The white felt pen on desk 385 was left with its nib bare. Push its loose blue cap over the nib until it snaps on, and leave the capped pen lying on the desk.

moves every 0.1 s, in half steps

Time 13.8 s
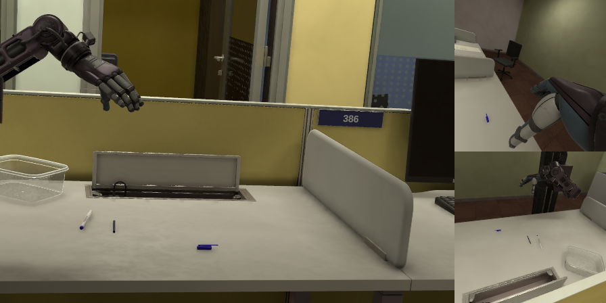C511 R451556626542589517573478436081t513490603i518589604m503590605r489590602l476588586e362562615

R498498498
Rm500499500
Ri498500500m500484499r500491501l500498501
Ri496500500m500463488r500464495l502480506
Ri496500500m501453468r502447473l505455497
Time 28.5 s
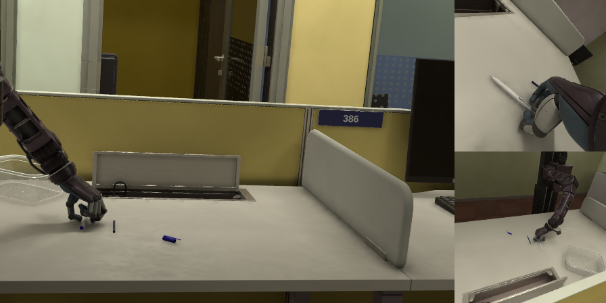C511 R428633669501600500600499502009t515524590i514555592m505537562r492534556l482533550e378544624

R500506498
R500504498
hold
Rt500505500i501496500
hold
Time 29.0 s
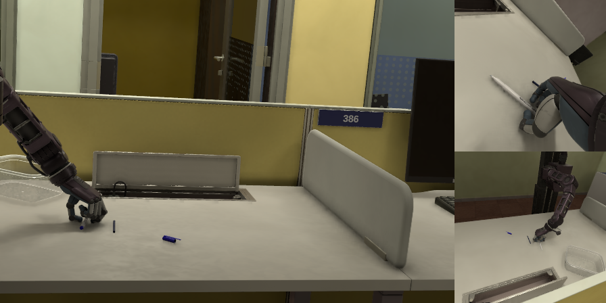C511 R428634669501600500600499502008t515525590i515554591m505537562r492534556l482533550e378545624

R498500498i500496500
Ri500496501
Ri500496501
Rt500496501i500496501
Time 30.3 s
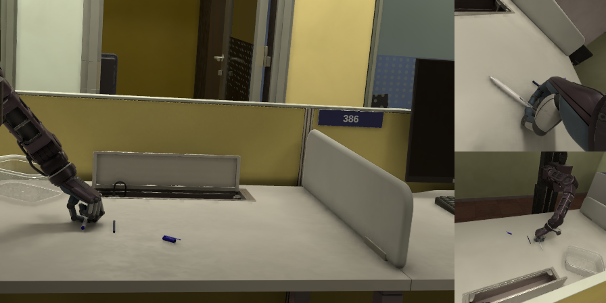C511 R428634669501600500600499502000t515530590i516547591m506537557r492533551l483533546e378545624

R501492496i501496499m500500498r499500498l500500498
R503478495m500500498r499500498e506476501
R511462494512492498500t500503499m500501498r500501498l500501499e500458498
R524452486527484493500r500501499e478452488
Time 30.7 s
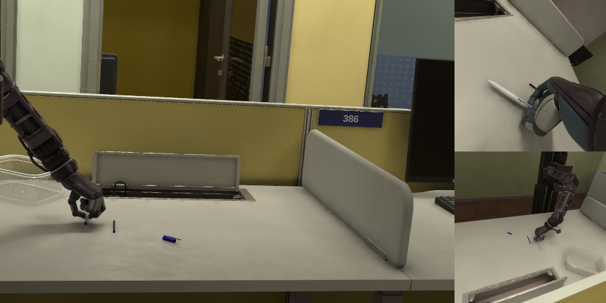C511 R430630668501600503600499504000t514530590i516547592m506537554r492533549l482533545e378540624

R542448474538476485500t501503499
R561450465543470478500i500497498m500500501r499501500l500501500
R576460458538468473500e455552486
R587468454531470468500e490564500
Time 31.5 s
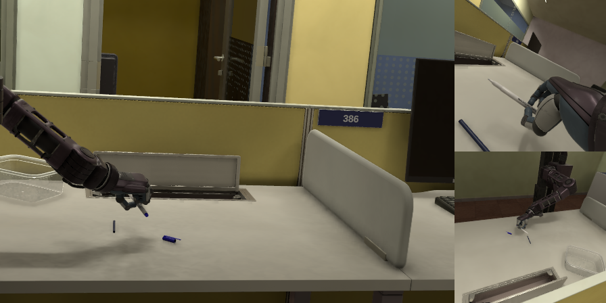C511 R463616653525587543584458536000t515529590i516547591m506538554r491535549l482535544e379550624

R599500450486478478500e601530519
R597504452479478483500e599532511
R596510455472478491500e600528505
R592514457467476500500
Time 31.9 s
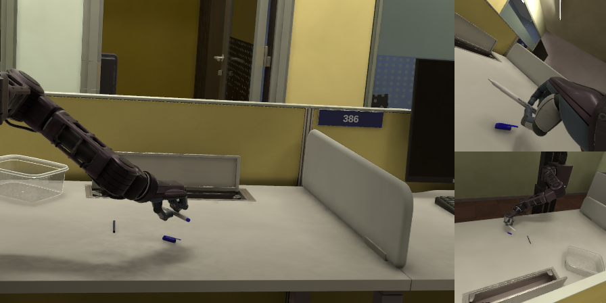C511 R484617643530589534571456555000t515529590i516547591m506538554r491535549l482535544e400556627

R582518461467476508500
R577524464464474514500
R564530470465474520500
R552534474466474524500
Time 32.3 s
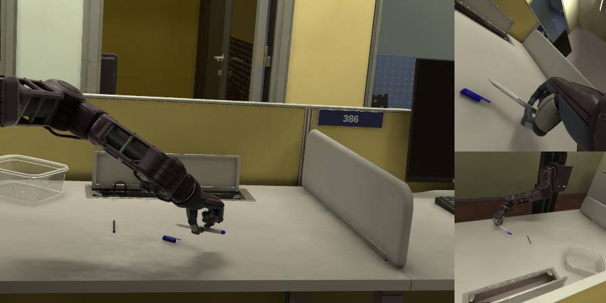C511 R500623636515598515562479576000t515529590i516547591m506538554r491535549l482535544e422558624

R537536481472480523500e582502471
R526536485479484520500e564508472
R515532491488490514500
R505528495
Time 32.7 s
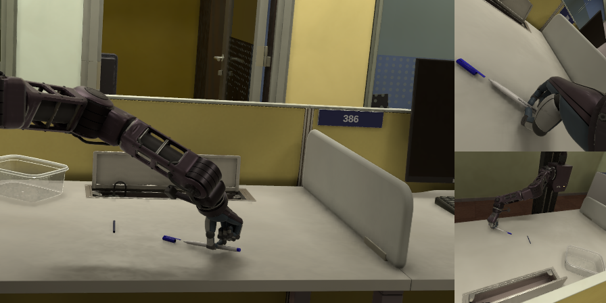C511 R505631632500600500553500585000t515529590i516547591m506538554r491535549l482535544e435560619

R500518498
hold
hold
R498500498
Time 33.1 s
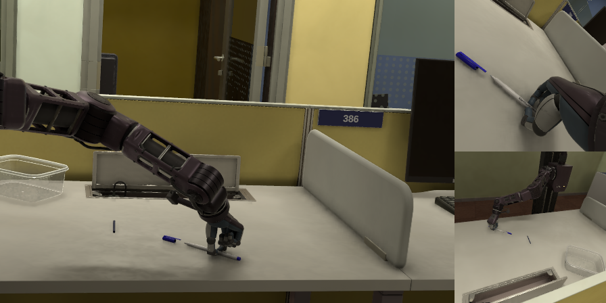C511 R506633632499600500553500585000t515529590i516547591m506538554r491535549l482535544e436562618

hold
hold
hold
R498500500
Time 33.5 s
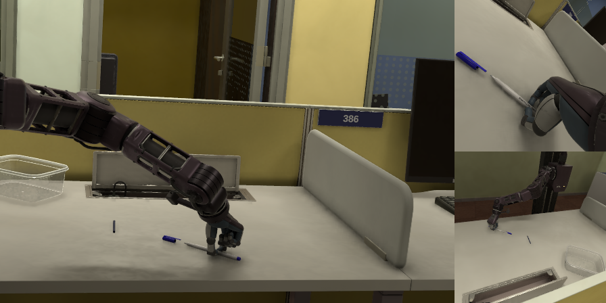C511 R506633632500600500553500585000t515530590i516547591m506538554r491535549l482535544e436562618

hold
hold
R491498504500494500500
R485498507500488498500
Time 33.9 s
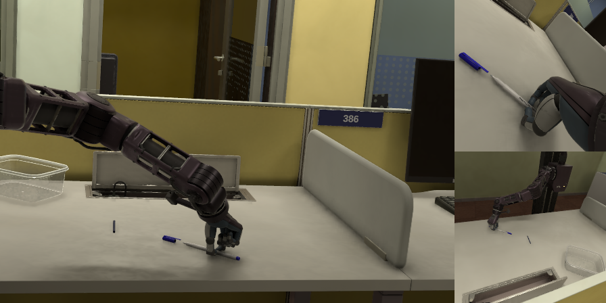C511 R505633633500600500551500586000t515529590i516547591m506538554r491535549l482535544e436562618

R483498507
R485498507
R485498507
R485500507
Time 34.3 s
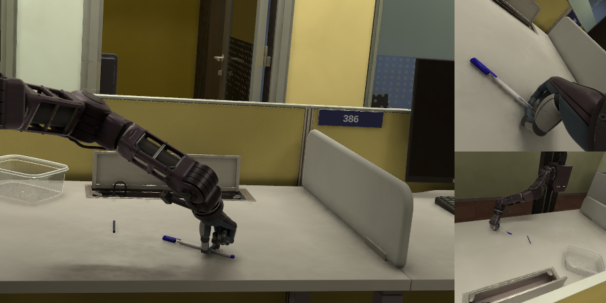C511 R502633634500600500549500587000t515530590i516547591m506538554r491535549l482535544e433562619

R485500507
R487500504
hold
R496498501
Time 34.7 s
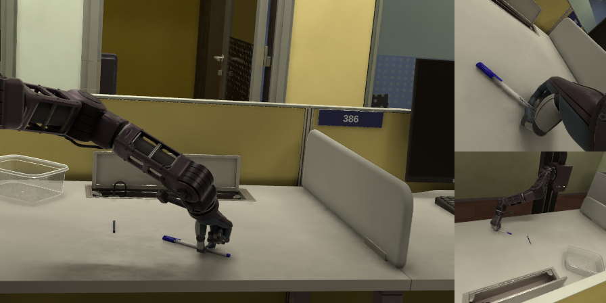C511 R500633635500600500549500587000t515530590i516547591m506538554r491535549l482535544e431562620

hold
hold
R496500501
R492500501
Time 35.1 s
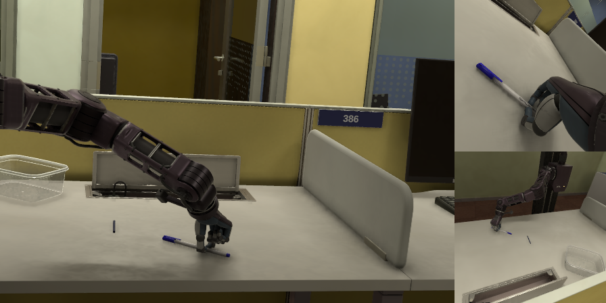C511 R499633636500600500549500587000t515530590i516547591m506538554r491535549l482535544e431562620

R488498502
R489498504
R487498506
R485498507
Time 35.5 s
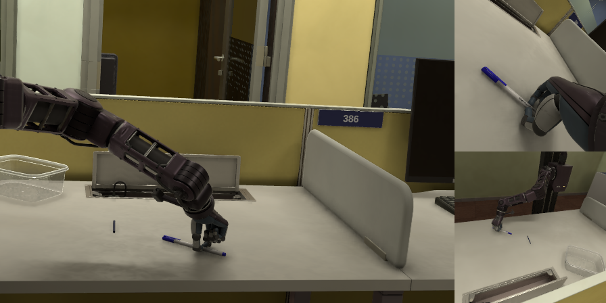C511 R497633637500600500549500587000t515530590i516547591m506538554r491535549l482535544e429562621

R483500507
R483500507
hold
R494498503
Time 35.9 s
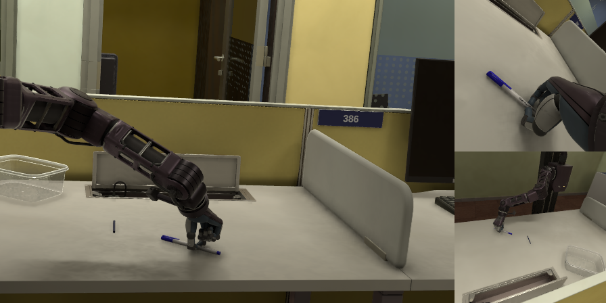C511 R495633638500600500549500587000t515530590i516547591m506538554r491535549l482535544e426561622

hold
hold
R496478501491500481500t500505497i501496498m500499501r500500501e470488511
R490458502479500461500t501511494i502491495l500500501e427490521
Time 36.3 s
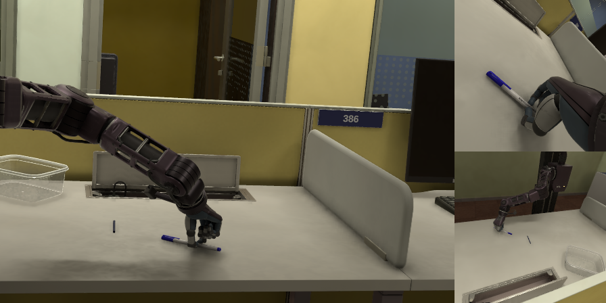C511 R495631638509600495549500587000t515530590i516547591m506537555r491535549l482535544e424560623

R485448505473500450500t502516490i503485490r500501500l501500500
R481452507471500450500t502517490i503484489m500501499r500501499l500500499
R479458510473502450500i502483488m500501498r500501498
R478460512473500450500
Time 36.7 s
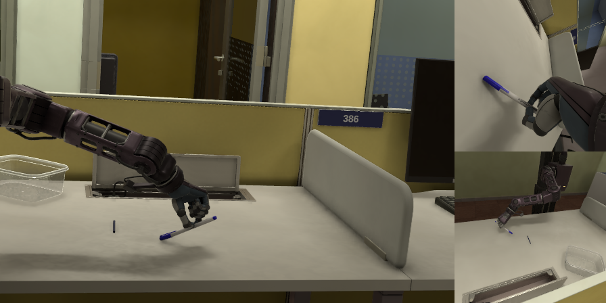C511 R492621639543587476549500587000t514531589i516547592m506538554r491536548l482535544e403562626

R474464513473500450500l500501499
R470468515471500450500m500500499r500501499e425512489
R466472516473500450500e435494491
R464476516473500450500e448494491
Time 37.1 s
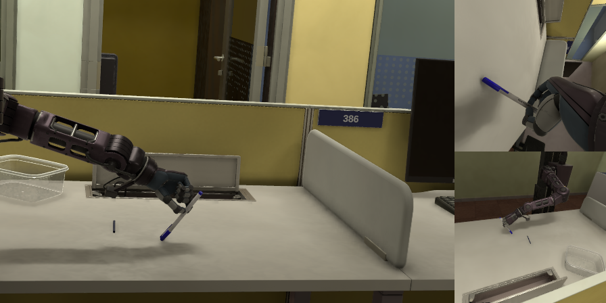C511 R487614642569561461549500587000t514531589i516547592m506538553r491536547l481536543e386564624

R464482516473502452500
R463486519471500450500e477482498
R461490521473500450500e494480503
R463494521476500454500e505488503
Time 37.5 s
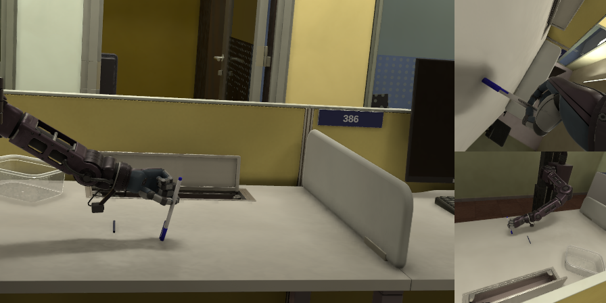C511 R480610647585525453549500587000t514531589i516547592m506538553r491536547l481536543e380561623

R475496510484500468500e504498501
R490496502
hold
hold
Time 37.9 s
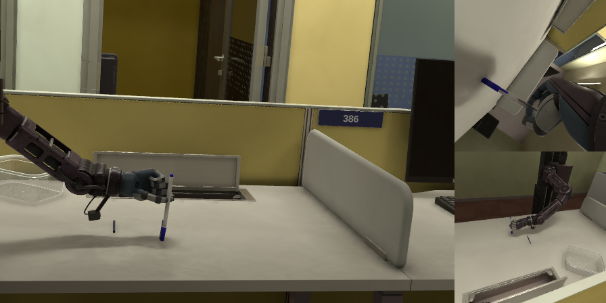C511 R478609648586514452549500587000t514531589i516547592m506538553r491536547l481536543e381561624

Rt504516491i504482486
hold
R499498496
R501498496
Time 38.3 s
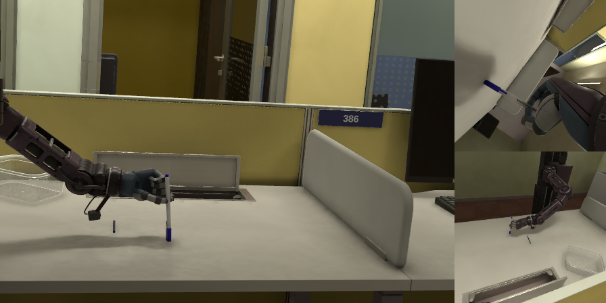C511 R478609648586514452549500587000t515530590i516546592m506538553r491536547l481536543e381561624

hold
hold
hold
R503496495503500506500t502518489
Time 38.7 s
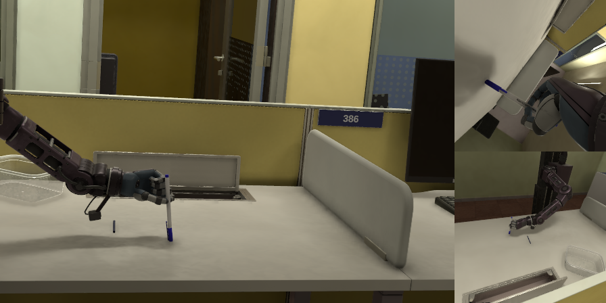C511 R478610648586515452549500587000t515530590i516545592m506538553r491536547l481536543e381561624

R508496490508500511500e507484505
R512496488511500514500e507482505
R510500490509500515500e509486505
R507504493506502509500e511492504
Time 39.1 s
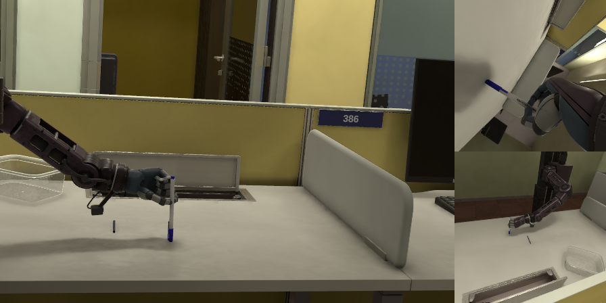C511 R480610646584526453549499587000t515530590i516546592m506538553r491536547l481536543e382558624

R501510496503502504500e509496503
R498514498e513500504
R498516498e511500502
R500514498e506502501
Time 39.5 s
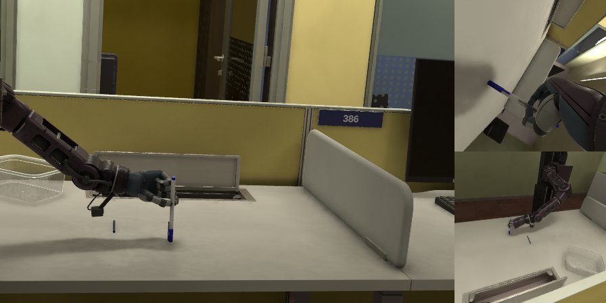C511 R480611646584527453550499587000t513531590i516546592m506538553r491536547l481536543e384557625

Re502504500
hold
hold
R498498498514506520500t505516491i504484488e511460506
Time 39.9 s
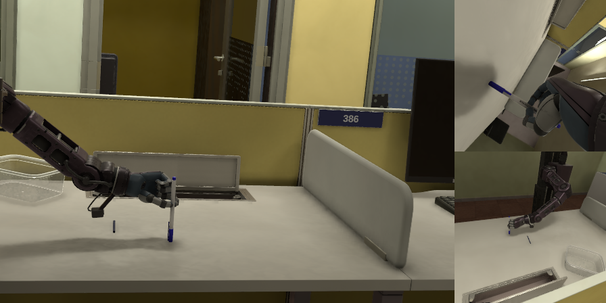C511 R480612646584528453550499587000t513531590i516546592m506538553r491536547l481536543e384557625

R500490498527512538500t504513493i503487490
R502498498533516547500t504511495i503489492
R502512498535516547500t503510495i502490492
R500530498535516549500t503509496i502491493
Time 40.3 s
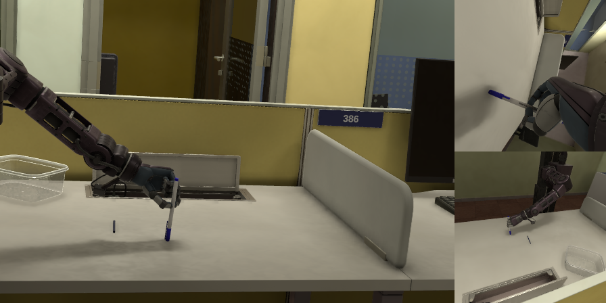C511 R480613645563563456560496580000t514530590i516546592m506538553r491536547l481536543e389545627

R501544496533516547500t503508496i502491494
R500556500528512542500i501491494
R500562500522510533500t503508497i501492495
R500552500518508523500t502507497
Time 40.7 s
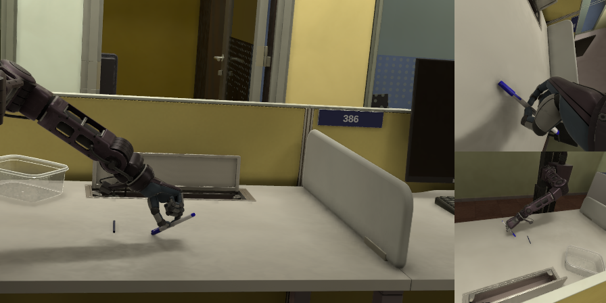C511 R480626646539585465568500574000t515530591i516546591m506538553r491536547l481536543e393551627

R500542498515506518500
R499532496510504512500i501493496
R500526498508502509500
R500514498
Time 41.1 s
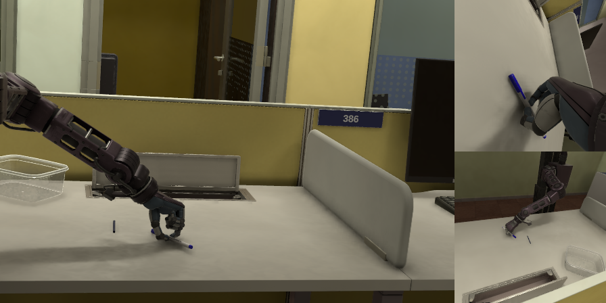C511 R480632646530591471569500572000t516529591i516546591m506538553r491537547l481536543e396557627

R500504498
R498498498500502500500
hold
R500498498500500500500
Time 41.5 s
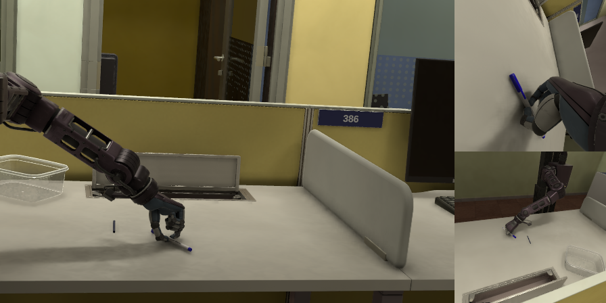C511 R480632646530591470570500571000t516529591i516546591m506538553r491537547l481536543e396557627

hold
hold
Rt500506497i501495497
Rt500502499i500498499
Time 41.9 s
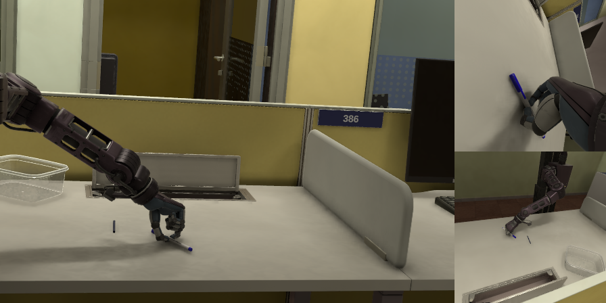C511 R480632646530591471570500572000t516529591i516546591m506538553r491536547l481536543e396557627

Rt500499500i500501500
Rt500497500i500503500
Rt500494500i499505500
Rt499488501i498512500m500499504r500498502l500499503
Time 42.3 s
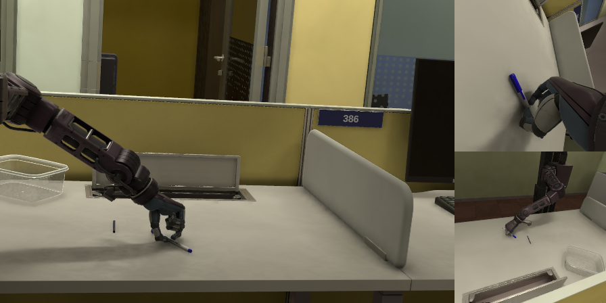C511 R480632646530591470570500572007t516525591i515550591m506538553r491536547l481536543e396557627

Rt499493501m500500505r500499503l501498504
Rt498497499m500500506r500498505l500499503
Rt499501499i500502500m500500505r500499503l501498503
Rm500499504
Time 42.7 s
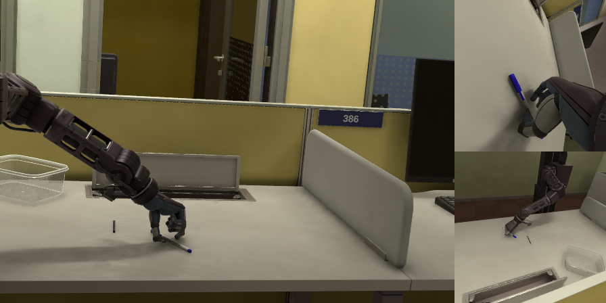C511 R480632646530591470570500572016t514520591i514559592m506537560r492534552l482533548e396557627

Rr500500502l501499502
R498486498m500500502
R497472496r500500502l500500501
R495458493508504501500r500500502l500500501
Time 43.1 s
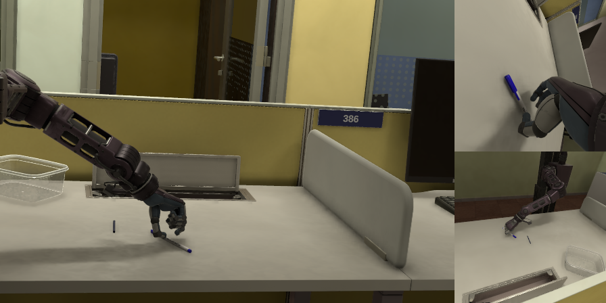C511 R480629645530591471570500571015t514520591i514559592m506537562r492534554l482533549e396555627

R492450489518508499500
R489446484526512497500
R486446480528514499500
R484446476530514499500e467484496
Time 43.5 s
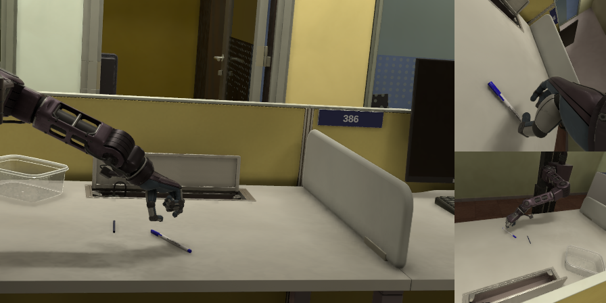C511 R477618643529595485576487564015t514520591i514559592m506537563r492534555l482533550e388554626

R481446473530514499500e473468497
R476446468532514496500e469458495
R476450466528514497500e475458494
R484468476518510499500e485472497
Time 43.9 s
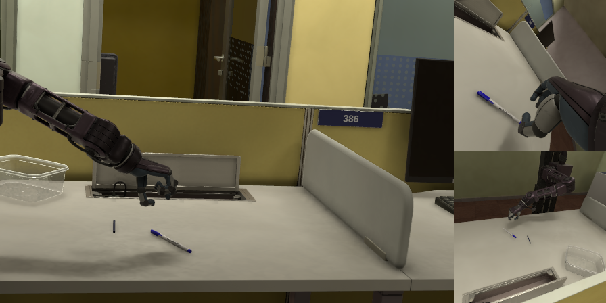C511 R473608637530595503581473552015t514520591i514559592m506537563r492534555l482533550e382547625

R494488489e496490499
Re500500500
hold
hold
